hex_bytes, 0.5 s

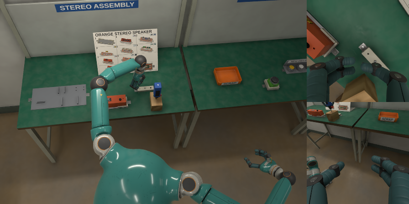R 629 1463 541, -42 58 69, 85 0 52, 62, tips 0 -40 145, 12 39 147, -12 39 147. L -26 1512 1025, -7 99 -9, 62 11 78, 10, tips 0 14 129, 12 -13 131, -12 -13 131. Base. Camera 1591, 4 86 51, 100 -5 0

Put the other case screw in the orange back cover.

80080080080080080081E8008008008008008008008008006B0A8B9947FB7A84E4ECD800800800800800800800800800800800800
